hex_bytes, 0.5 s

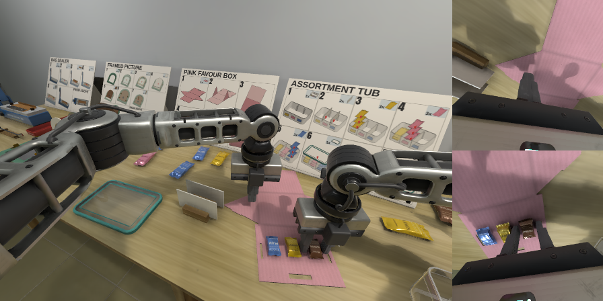R 189 387 221, 0 100 0, 100 0 -6, 34. L 67 363 340, 0 100 0, 100 0 -7, 0. Base. Camera 404, 0 54 84, 100 0 0

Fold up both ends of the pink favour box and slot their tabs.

8438166E5800800800B0D800800800800800800FFF800800800
